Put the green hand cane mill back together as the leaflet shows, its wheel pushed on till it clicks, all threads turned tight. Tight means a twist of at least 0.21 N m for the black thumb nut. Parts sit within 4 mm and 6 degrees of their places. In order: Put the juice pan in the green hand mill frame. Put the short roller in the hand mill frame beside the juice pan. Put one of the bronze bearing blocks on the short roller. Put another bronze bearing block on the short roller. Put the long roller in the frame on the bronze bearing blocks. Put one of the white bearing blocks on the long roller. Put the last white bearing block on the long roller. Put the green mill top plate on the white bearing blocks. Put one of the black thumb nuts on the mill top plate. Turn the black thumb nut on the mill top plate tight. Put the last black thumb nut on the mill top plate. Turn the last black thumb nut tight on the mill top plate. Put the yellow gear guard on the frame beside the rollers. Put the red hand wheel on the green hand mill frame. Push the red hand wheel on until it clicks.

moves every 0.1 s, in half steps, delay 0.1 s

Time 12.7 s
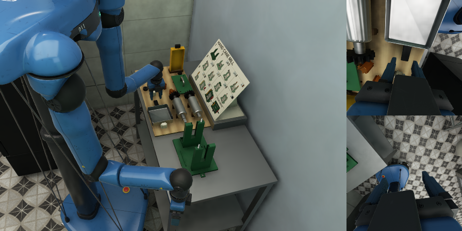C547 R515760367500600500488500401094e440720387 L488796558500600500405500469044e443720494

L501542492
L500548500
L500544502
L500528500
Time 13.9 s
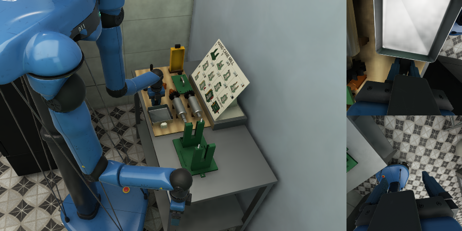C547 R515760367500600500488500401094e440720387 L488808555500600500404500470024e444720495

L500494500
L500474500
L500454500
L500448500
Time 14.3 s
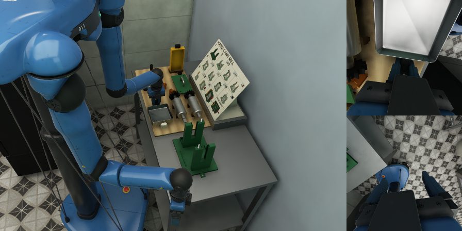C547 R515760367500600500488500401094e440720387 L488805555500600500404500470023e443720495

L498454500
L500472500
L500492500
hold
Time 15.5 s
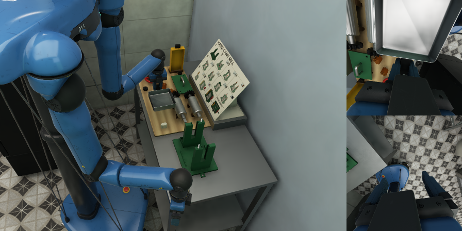C547 R515760367500600500488500401094e440720387 L491771552500600500405500470023e440720491

L556420435503454494500
L565444419501448492500
L572464408499448490500
L571476402495448490500
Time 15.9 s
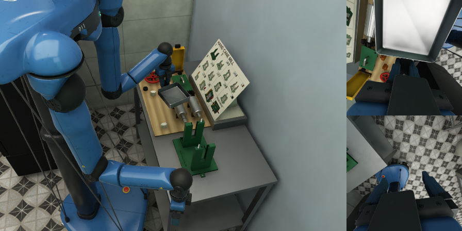C547 R515760367500600500488500401094e440720387 L502753538503600503418505443023e439720492

L567482398493450489500
L560484391491450491500
L550484386489448491500
L539484383487448493500
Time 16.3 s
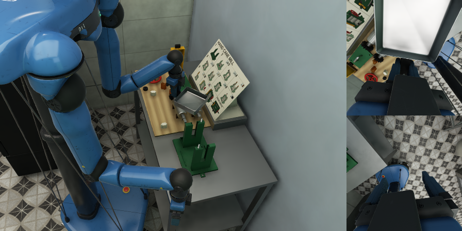C547 R515760367500600500488500401094e440720387 L516749516509600503446507416023e440720495

L529484378486448495500
L519484375484448495500
L511486374482448494500
L505494376482446498500
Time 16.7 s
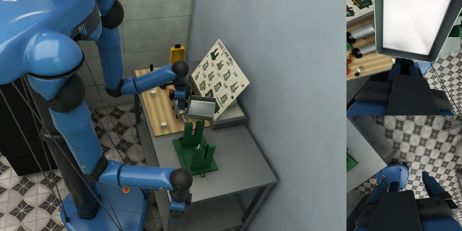C547 R515760367500600500488500401094e440720387 L523746490512599499483501401023e443720496

L500506382486446505500
L499534400493458515500
L497558421500472522500
L498564454504486518500
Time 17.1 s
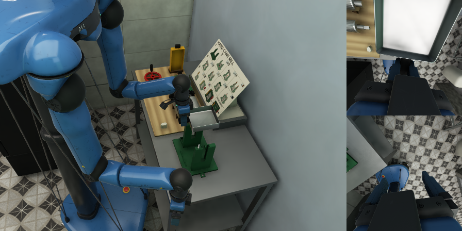C547 R515760367500600500488500401094e440720387 L523748465509600496521494402023e449720494

L498554482505496512500
L496530496501500506500
L498508500500500502500
hold
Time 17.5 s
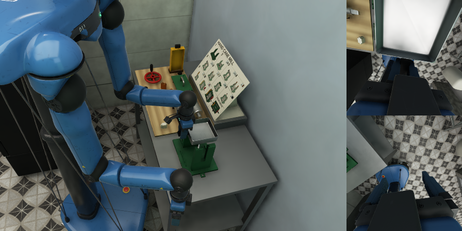C547 R515761367500600500488500401094e440720387 L522759459498600499527499404023e453720492

hold
L500510500503500494500
L502522500505500492500
L500534500
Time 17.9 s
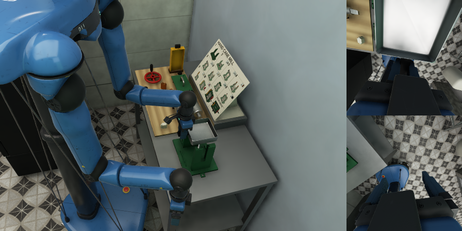C547 R515760367500600500488500401094e440720387 L522760459499600499527499404023e453720492

L500546500
L500568500
L500588500
L500600500
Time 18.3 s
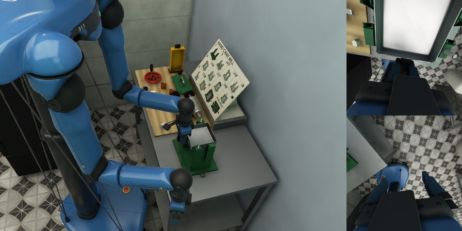C547 R515760367500600500488500401094e440720387 L522772459500600501527501404023e451720493

L500602500
L500598500
L500590500
L502568500
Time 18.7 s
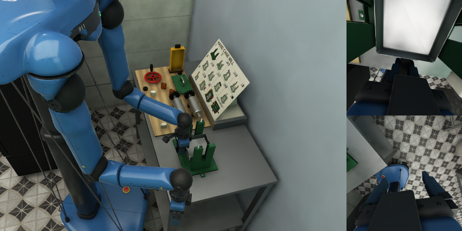C547 R515760367500600500488500401094e440720387 L522794459499600501527501404023e452720492

L500544500
L500530500
L500522500
L500510500500500498500
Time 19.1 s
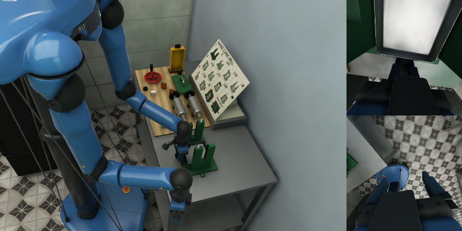C547 R515760367500600500488500401094e440720387 L522806459500600500527500404023e455720491

hold
hold
hold
L500500502500500500517
hold
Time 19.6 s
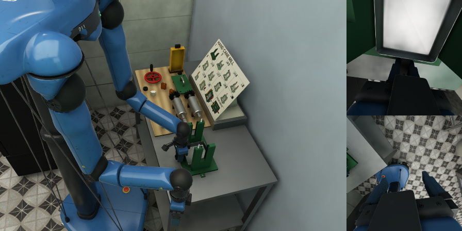C547 R515760367500600500488500401094e440720387 L522808459500600500527500404023e455720491

hold
hold
hold
hold
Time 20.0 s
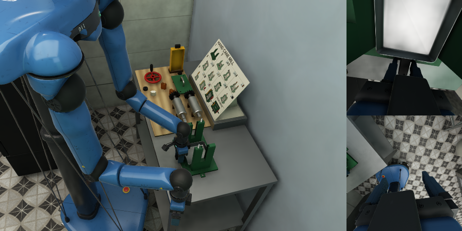C547 R515760367500600500488500401094e440720387 L523808459500600500527500404040e455720491

hold
hold
L500470498
L498436500
L493412507
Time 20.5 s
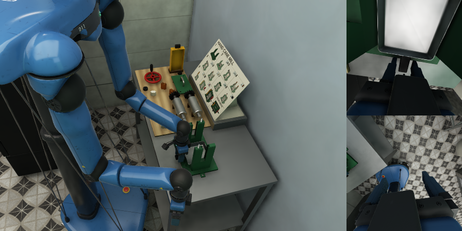C547 R515760367500600500488500401094e440720387 L523803459501600500527500404040e454720491

L486404521500502500536
L476418540500520500500
L462442561502542500500
L453468582502556500500
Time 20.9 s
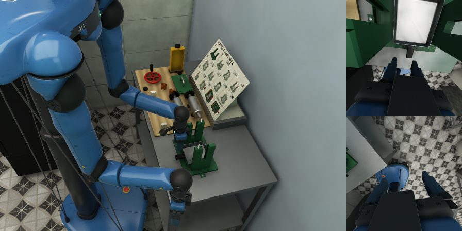C547 R515760367500600500488500401094e440720387 L518785465501600500517500401040e446720495

L447486596500564502500
L458496607500566502500
L476500616502566500500
L504502619502562500500
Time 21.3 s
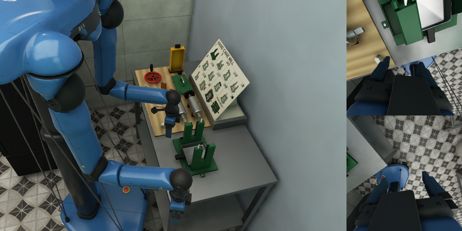C547 R515760367500600500488500401094e440720387 L509782487500600499470499405076e431719499

L528502617502558500500
L546502613502554500500
L559502610502548500500
L569500607504544500500
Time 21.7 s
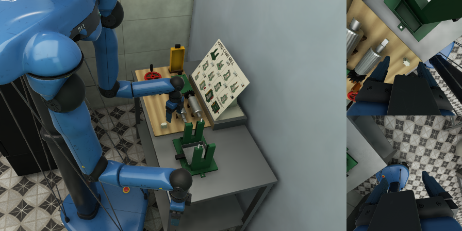C547 R515760367500600500488500401094e440720387 L516782512500600499433499426076e436720494

L575500601504542498500
L578500599502540498500
L578498597502538500500
L576500595502540500500
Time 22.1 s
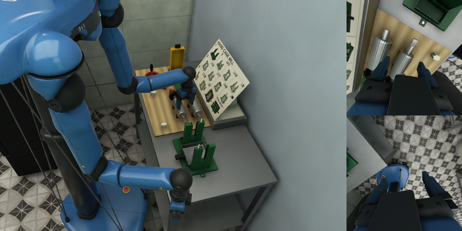C547 R515760367500600500488500401094e440720387 L532782534500600500413500450076e456719501

L570506589502538500500
L552518565500526498500
L531528539500514498500
L513520517
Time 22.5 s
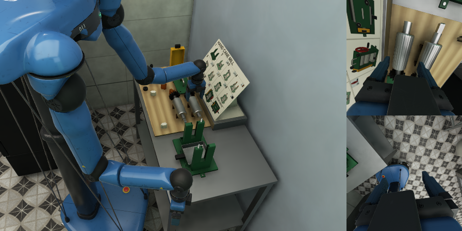C547 R515760367500600500488500401094e440720387 L545786550500600499404500471076e474714512

hold
hold
hold
L500522500
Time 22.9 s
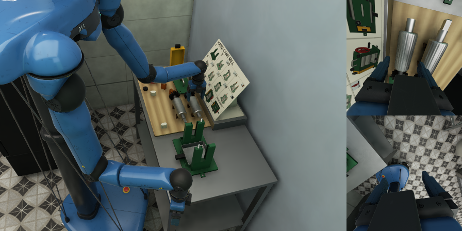C547 R515760367500600500488500401094e440720387 L546787551500600500404500472076e477712514

L502542500
L500550498
L500548498
L500546498
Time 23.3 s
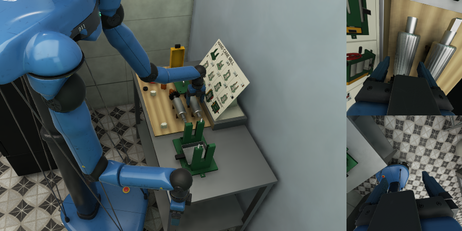C547 R515760367500600500488500401094e440720387 L546796551500600500404500472076e479711515

L500538498
L500522498
hold
hold
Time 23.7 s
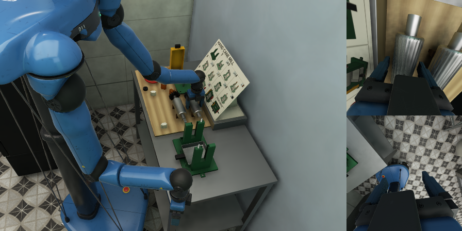C547 R515760367500600500488500401094e440720387 L546803550500600500404500472076e482709517

L500498500500500500460
L500498500500500500460
L500500500500500500460
hold
L500500502500500500460
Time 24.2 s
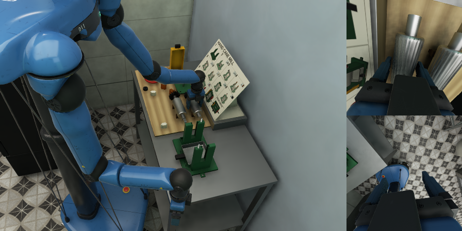C547 R515760367500600500488500401094e440720387 L546803550500600500404500472061e482709516

L498498500500500500460
L498496500500500500490
L498478500500500500490
L498458500500500500490
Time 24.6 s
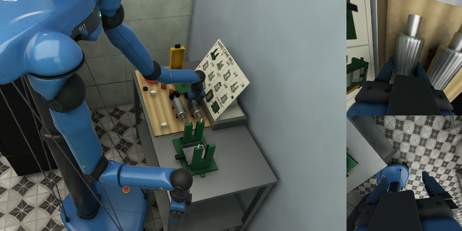C547 R515761367500600500488500401094e440720387 L546803550500600500404500472056e482710516

L502440502
L502428500
L500434498
L502450500
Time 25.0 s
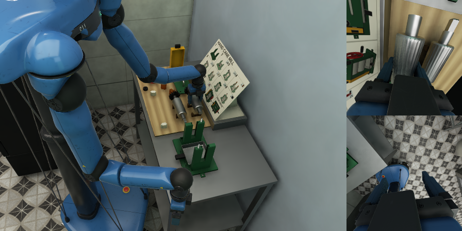C547 R515760367500600500488500401094e440720387 L546792550500600500404500472055e478712514

L502472500
L500486500
hold
L500490500
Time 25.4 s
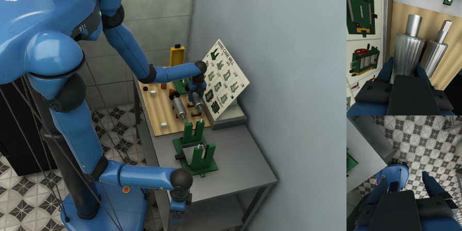C547 R515760367500600500488500401094e440720387 L546788550500600500404500472055e477713513

hold
hold
hold
L498488498
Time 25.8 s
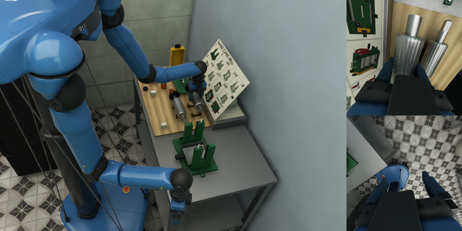C547 R515760367500600500488500401094e440720387 L546788550500600500404500472055e477713514

hold
hold
L498492500
hold
L498474498
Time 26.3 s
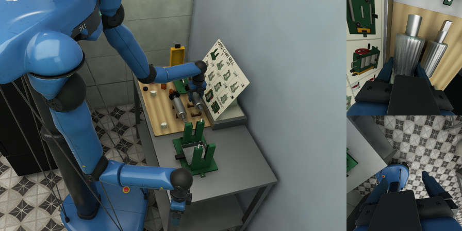C547 R515760367500600500488500401094e440720387 L546787550500600500404500472055e477713513

L498442496
L499410486
L498390472
L496386449
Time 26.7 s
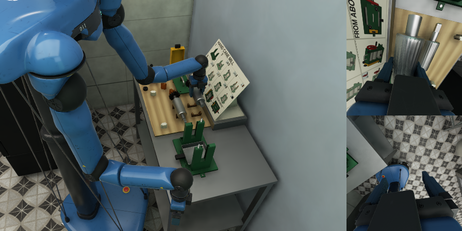C547 R515760367500600500488500401094e440720387 L546774549500600500404500472055e475714512

L496396427
L496416405
L496438389500500500500
L496456381500500498500
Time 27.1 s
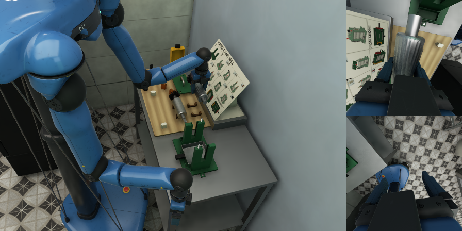C547 R515760367500600500488500401094e440720387 L546755531501600500404501472055e472715507

L497470377501500494500
L497476373501500492500
L495480373499502494500
L495480373496502496500
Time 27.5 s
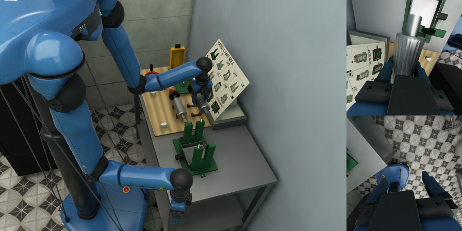C547 R515760367500600500488500401094e440720387 L545750505505600501404505472055e468717499

L497480373496500496500
L497492375498500500500
L496510383499500506500
L494528411501500510500
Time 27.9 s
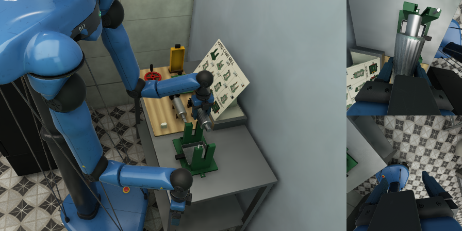C547 R515760367500600500488500401094e440720387 L545749478506600500404505472055e467717493

L494540449
L498532480500500502500
L496512496
hold
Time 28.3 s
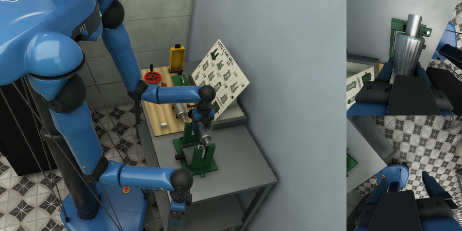C547 R515761367500600500488500401094e440720387 L544758468501600501404501472055e469717489

hold
hold
L498504498500500502500
L498518500
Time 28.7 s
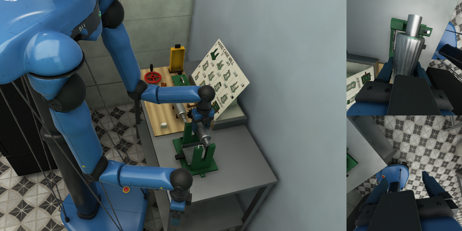C547 R515760367500600500488500401094e440720387 L544758468501600501404501472055e468717489

L498526500
L496526500
L496526500
L498530500
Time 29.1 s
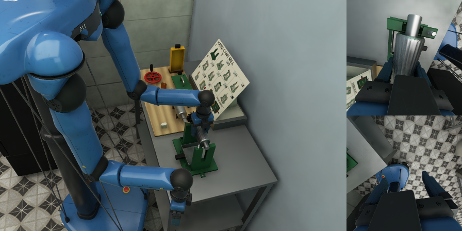C547 R515761367500600500488500401094e440720387 L544766468500600500404500472055e468717489

L498542500
L498556500
L498564502
L498562502
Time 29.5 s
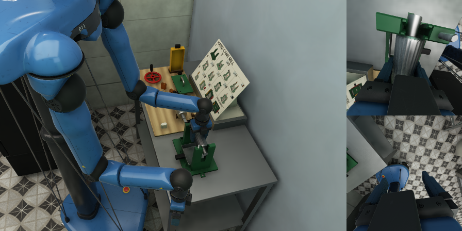C547 R515760367500600500488500401094e440720387 L544778468500600500404500472055e467717490

L498548500
L498536500
L498522500
L498514500
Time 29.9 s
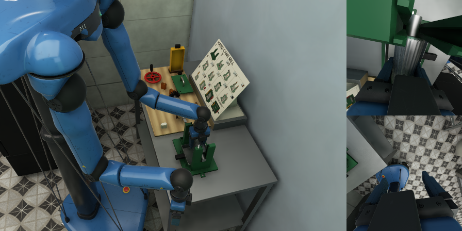C547 R515760367500600500488500401094e440720387 L544791468500600500404500472055e468717489

hold
hold
hold
hold
L498500498500500500514
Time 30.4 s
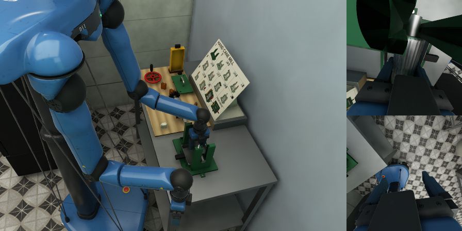C547 R515761367500600500488500401094e440720387 L544792468500600500404501472056e468717489

hold
L498498500
hold
hold
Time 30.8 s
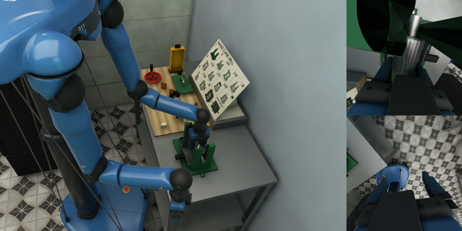C547 R515760367500600500488500401094e440720387 L544792468501600500404501472069e469717489

hold
hold
hold
hold
hold
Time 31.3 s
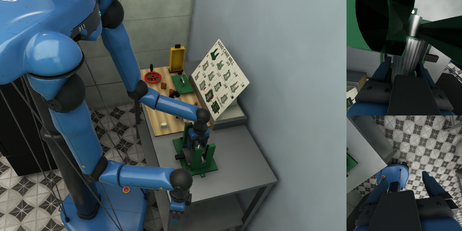C547 R515760367500600500488500401094e440720387 L544792468500600500404501472070e469717489

L500502502
hold
hold
hold
L500468500
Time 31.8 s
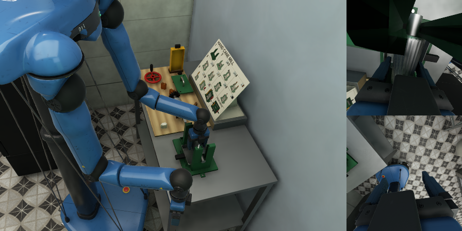C547 R515760367500600500488500401094e440720387 L544793468500600500404501472070e469717489

L500436500
L498414502
L493402505
L484394521
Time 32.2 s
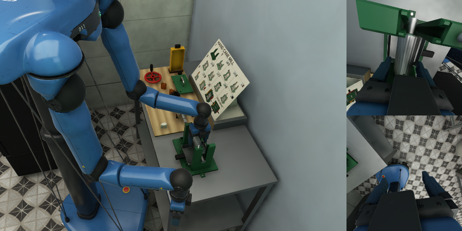C547 R515760367500600500488500401094e440720387 L544781468501600500404501472070e467717490

L474396540500498500470
L458420565500486502500
L442450585500474502500
L433482596500470502500
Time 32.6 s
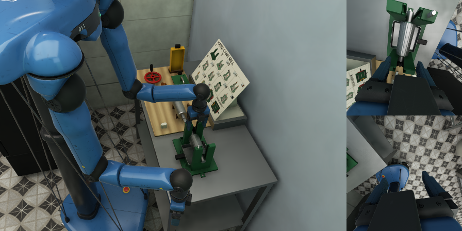C547 R515761367500600500488500401094e440720387 L538760477501600500405501468067e461719493

L431508602500470502500
L433524602502472502500
L435530601502474500500
L439532603502474500500
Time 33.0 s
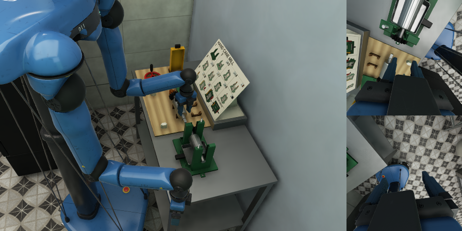C547 R515760367500600500488500401094e440720387 L524759498501600500415500448040e446720496

L442532605502474500500
L448534610502474502500
L454534612500474502500
L460534613502474500500
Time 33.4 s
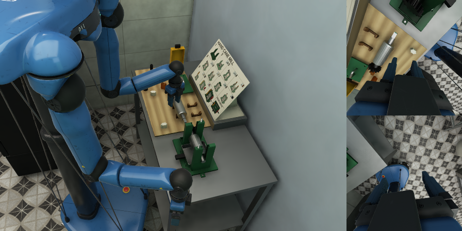C547 R515760367500600500488500401094e440720387 L512766521501600500427500432040e438720494

L464534615502472500500
L469534618502472502500
L475534618502474502500
L483532619502474500500
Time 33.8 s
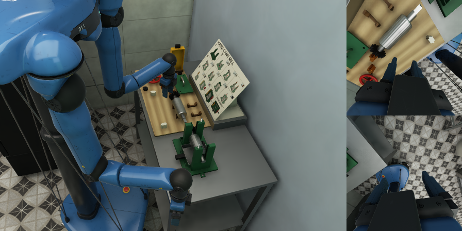C547 R515760367500600500488500401094e440720387 L504774546500600499442499419040e443720495

L485532621502474500500
L487532621502474500500
L489532620502472500500
L490534616502472502500
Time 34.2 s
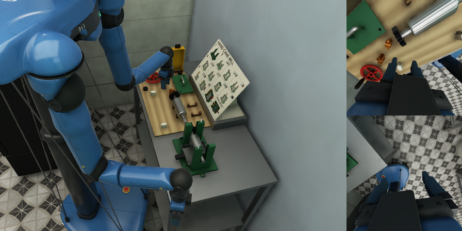C547 R515760367500600500488500401094e440720387 L501781572501600499459499409040e453719509

L488536607502474502500
L491538576502484500500
L494538544502492500500
L498524518
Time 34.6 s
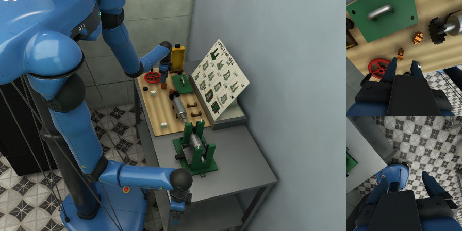C547 R515760367500600500488500401094e440720387 L499789594500600499475499403040e461714526

hold
L498500498
hold
L500504500
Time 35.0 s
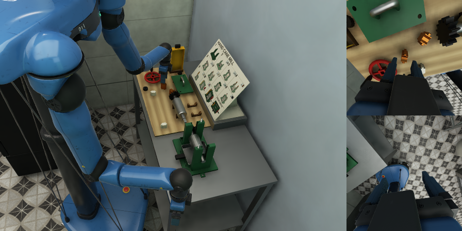C547 R515760367500600500488500401094e440720387 L499792596500600500477500403040e462712529

L502520500
L500534500
L500538500
L500534500
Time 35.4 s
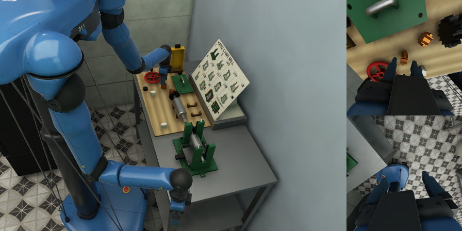C547 R515760367500600500488500401094e440720387 L499796596500600500477500403040e463712530

L500520498
hold
hold
L500500500500502500460
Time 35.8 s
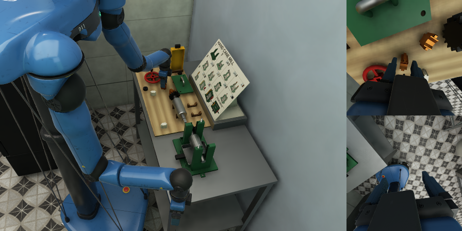C547 R515760367500600500488500401094e440720387 L499801596500600500477500403040e464711532

hold
hold
hold
hold
